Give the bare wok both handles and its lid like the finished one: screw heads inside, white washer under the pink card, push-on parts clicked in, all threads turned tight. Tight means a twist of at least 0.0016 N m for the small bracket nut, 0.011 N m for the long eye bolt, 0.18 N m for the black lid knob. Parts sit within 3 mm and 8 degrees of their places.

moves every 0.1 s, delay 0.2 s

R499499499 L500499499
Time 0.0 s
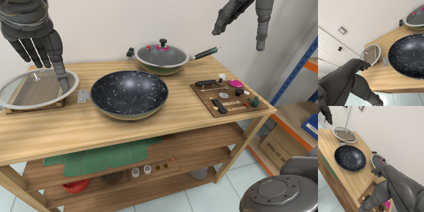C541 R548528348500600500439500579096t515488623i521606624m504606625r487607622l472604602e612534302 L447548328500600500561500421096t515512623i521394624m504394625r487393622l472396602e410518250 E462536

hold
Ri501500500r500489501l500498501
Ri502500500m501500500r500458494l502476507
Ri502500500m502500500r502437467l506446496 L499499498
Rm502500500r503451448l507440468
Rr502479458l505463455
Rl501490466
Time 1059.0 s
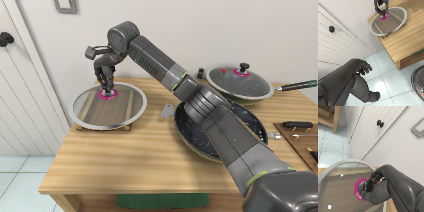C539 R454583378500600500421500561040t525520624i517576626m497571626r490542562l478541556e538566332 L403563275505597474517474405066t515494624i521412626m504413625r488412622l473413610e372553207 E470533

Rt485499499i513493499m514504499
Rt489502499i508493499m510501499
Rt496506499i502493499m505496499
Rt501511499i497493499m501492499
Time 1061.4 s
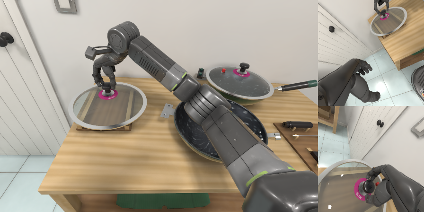C539 R454583379500600500421500561041t508518624i533570625m513577625r490542562l478541556e538566332 L403563275505597474517474405066t515494624i521412626m504413625r488412622l473413610e372553207 E470533

Rt505511499m498492499
Ri496496500
Rt506510499i495497500m497493499
Rt508510498i494497499m495493498
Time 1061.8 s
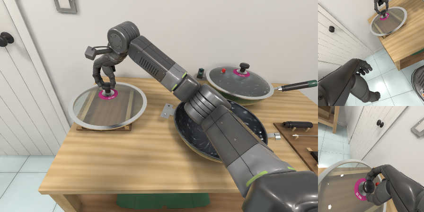C539 R454583379500600500421500561034t508522624i531567625m514574625r490542562l478541556e538566332 L403563275505597474517474405066t515494624i521412626m504413625r488412622l473413610e372553207 E470533

Rt509510498i493497498m494493498
Rt509511498i493497499m493492498
Rt508512498i493497499m494491499
Rt507512498i493496499m495491499
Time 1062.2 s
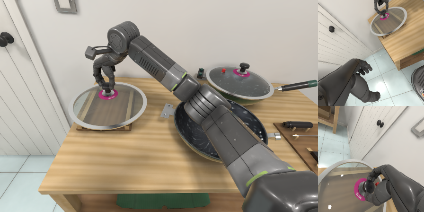C539 R454583379500600500421500561036t514521624i525570626m508573625r490542562l478541556e538566332 L403564275505597474517474405066t515494624i521412626m504413625r488412622l473413610e372553207 E470533

Rt506512498m497492498
Rt504501500i497500500m497498500
Rt503498500i499503500m497502500
Rt502496500i500504500m497503500
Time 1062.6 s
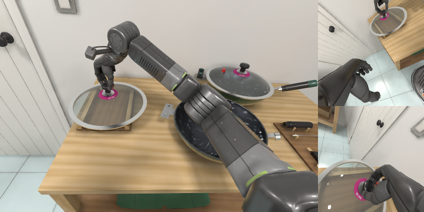C539 R454583379500600500421500561034t523522624i517573626m500569626r490542562l478541556e538566332 L403563275505597474517474405066t515494624i521412626m504413625r488412622l473413610e372553207 E470533

Rt499496500i503502500m501504500
Rt492496500i509499500m507505500
Rt486498500i513495500m513505500
Rt485499500i513494500m514504500
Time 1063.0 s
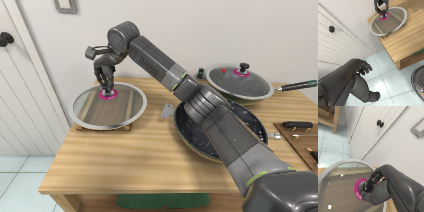C539 R454583378500600500421500561042t523518625i519576626m499573626r490542562l478541556e538566332 L403563275505597474517474405066t515494624i521412626m504413625r488412622l473413610e372553207 E470533

Rt490503499i507494499m509500499
Rt497508499i501493499m504496499
Rt501512499i496492499m500492499
Rt503512499i496493499m499492499
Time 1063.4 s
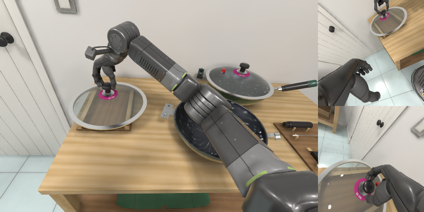C539 R454583379500600500421500561037t507520624i533568625m514576625r490542562l478541556e538566332 L403563275505597474517474405066t515494624i521412626m504413625r488412622l473413610e372553207 E470533

Rt505510499i496495499m498493499
Rt506510498i496496499m497493498
Rt507510498i495497499m495493498
Rt508510498i494497499m494493498
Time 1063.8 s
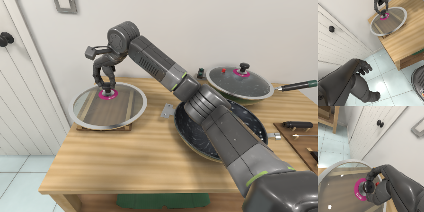C539 R454583379500600500421500561034t508522624i531567625m514574625r490542562l478541556e538566332 L403564275505597474517474405066t515494624i521412626m504413625r488412622l473413610e372553207 E470533

Rt509511498i493497499m493492499
Rt509511498i492497499m494491499
Rt508512498i493496499m495491499
Rt506512498i494495499m496491498
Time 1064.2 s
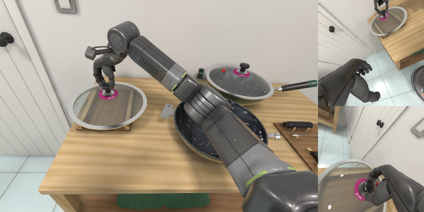C539 R454583379500600500421500561036t515521624i524571626m506572626r490542562l478541556e538566332 L403563275505597474517474405066t515494624i521412626m504413625r488412622l473413610e372553207 E470533

Ri496495499
Rt503499500i498502500m497500500
Rt503496500i500504500m497503500
Rt501496500i502503500m499504500
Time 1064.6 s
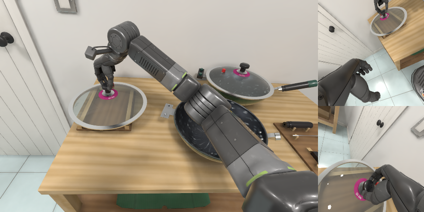C539 R454583379500600500421500561034t523522624i517573626m499569626r490542562l478541556e538566332 L403563275505597474517474405066t515494624i521412626m504413625r488412622l473413610e372553207 E470533

Rt495496500i507501500m504505500
Rt488497500i512497500m511506500
Rt484499500i513494500m514504500
Rt488501499i509493499m512501499
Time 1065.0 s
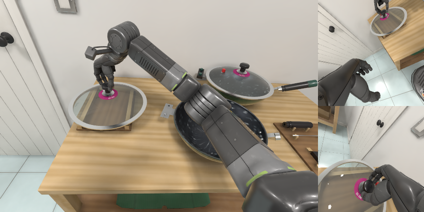C539 R454583379500600500421500561043t519517625i524576626m503575626r490542562l478541556e538566332 L403563275505597474517474405066t515494624i521412626m504413625r488412622l473413610e372553207 E470533

Rt494506499i503493499m506497499
Rt500511499i498493499m501494499
Rt502513499i496493499m499492499
Rt505510499m498492499
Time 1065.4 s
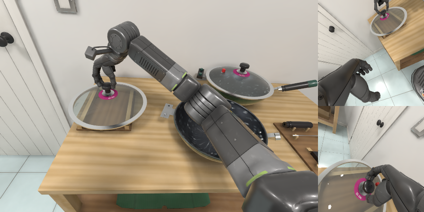C539 R454583379500600500421500561036t507521624i533568625m514575625r490542562l478541556e538566332 L403563275505597474517474405066t515494624i521412626m504413625r488412622l473413610e372553207 E470533

Rt506509499i496496500
Rt507509499i495497500m496493499
Rt508510498i494497499m494493498
R501500499t509510498i493497499m493492498
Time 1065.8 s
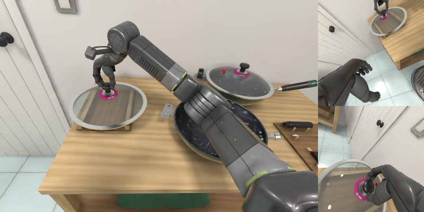C539 R454583379500600500421500561034t509522624i530568626m513574625r490542562l478541556e538566332 L403563275505597474517474405066t515494624i521412626m504413625r488412622l473413610e372553207 E470533

Rt509511498i493497499m494492499
Rt508512498i493496499m494491499
Rt507512498i494496499
Ri495495499m497491498
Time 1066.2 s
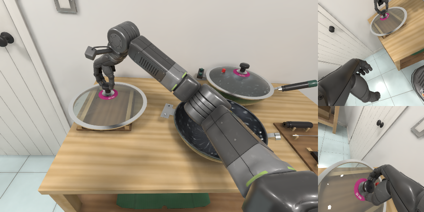C539 R454583379500600500421500561036t517521624i522571626m505572626r490542562l478541556e538566332 L403563275505597474517474405066t515494624i521412626m504413625r488412622l473413610e372553207 E470533

Rt504501500i497501500m497499500
Rt504497500i499504500m496502500
Ri501504500m497503500
Rt497496499i505502499m502504499
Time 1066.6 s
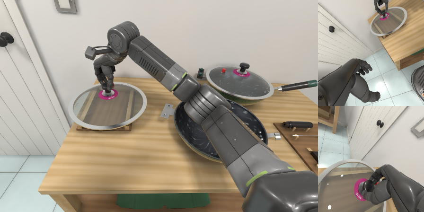C539 R454583379500600500421500561035t523522625i516574626m499570626r490542562l478541556e538566332 L403564275505597474517474405066t515494624i521412626m504413625r488412622l473413610e372553207 E470533

Rt490496500i510498500m509505500
Rt485498500i514495500m514505500
Rt486499500i512493500m514503500
Rt492504499i506493499m508499499
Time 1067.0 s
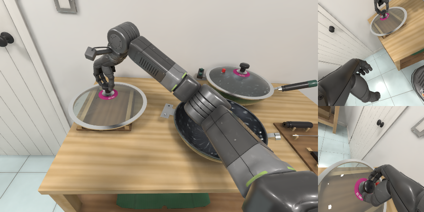C539 R454583378500600500421500561043t518517624i525575626m503575626r490542562l478541556e538566332 L403563275505597474517474405066t515494624i521412626m504413625r488412622l473413610e372552207 E470533

Rt498509499i499493499m503495499
Rt502513499i496492499m499492499
Rt505511499i496494499m498492499
Ri496496500
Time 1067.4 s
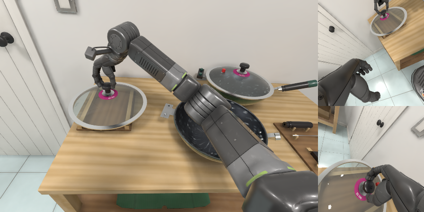C539 R454583378500600500421500561034t508522624i532566625m514574625r490542562l478541556e538566332 L403563275505597474517474405066t515494624i521412626m504413625r488412622l473413610e372553207 E470533

Rt506510499i496497500m497493499
Rt507510498i495497499m495493498
Rt508510498i494498499m494493499
Rt509511498i493498499m494492499
